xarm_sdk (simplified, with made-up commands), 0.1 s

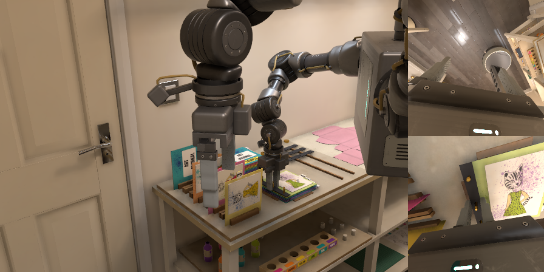R 376 -280 831, 0 0 -100, -64 -77 0, 21. L 384 501 1247, 0 0 -100, 0 -100 0, 110. Base. Camera 258 1029 1521, 25 -90 -35, -97 -25 -4
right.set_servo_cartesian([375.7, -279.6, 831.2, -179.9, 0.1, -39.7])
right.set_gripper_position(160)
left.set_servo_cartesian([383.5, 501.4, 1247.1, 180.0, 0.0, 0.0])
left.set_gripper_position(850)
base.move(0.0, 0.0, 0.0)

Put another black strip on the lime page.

right.set_servo_cartesian([375.9, -279.3, 831.1, -180.0, 0.0, -39.7])
right.set_gripper_position(276)
left.set_servo_cartesian([383.6, 501.3, 1247.1, 180.0, 0.0, 0.0])
base.move(-0.3, 0.0, 0.0)
